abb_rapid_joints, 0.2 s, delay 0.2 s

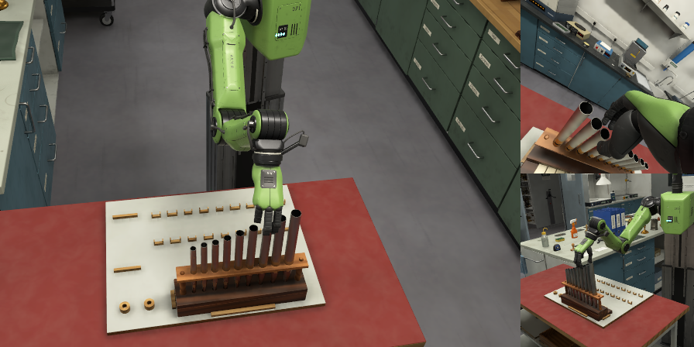R joints 47 16 87 -100 15, 653 -307 1194, -1 -3 -100, 92 -40 0, 29, tips 15 25 124, 24 69 126, 6 68 125, -10 40 66. Torso joints 867. Base. Camera 1409 -763 2167, -64 36 -68, 43 90 6
MoveAbsJ [47.4,15.6,86.9,-99.6,14.6], vmax, fine, tool0;
g_MoveTo 28.8;
Set_thumb [14.7,24.8,124.1];
Set_index [23.7,68.7,125.6];
Set_middle [6.0,68.4,125.4];
Set_ring [-10.2,40.3,65.8];
Set_torso [867.4];
Set_base [0.0,0.0,0.0];

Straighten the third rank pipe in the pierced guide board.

MoveAbsJ [46.2,15.5,86.7,-98.2,14.9], vmax, fine, tool0;
Set_thumb [14.5,24.8,124.1];
Set_index [23.7,68.5,125.6];
Set_middle [6.0,68.3,125.4];
Set_ring [-10.2,40.3,65.5];
